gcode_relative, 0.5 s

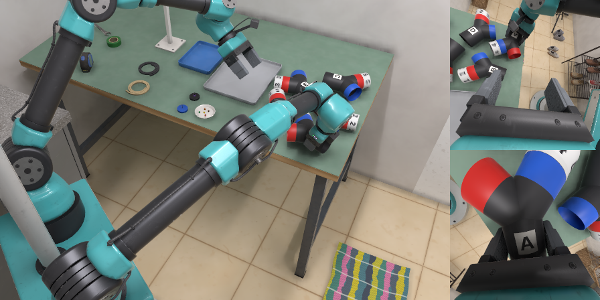R 844 -66 58, 8 37 -93, 97 20 16, 61. L 716 144 269, 24 -72 -65, -88 -45 17, 80. Camera 35 -765 1109, 37 57 -73, 83 -55 -1

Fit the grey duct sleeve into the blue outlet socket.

T1 G91 G1 X1.2 Y0.1 Z-22.9 A0.0 B0.0 C0.0 S51.6
T2 G91 G1 X0.0 Y-0.1 Z0.0
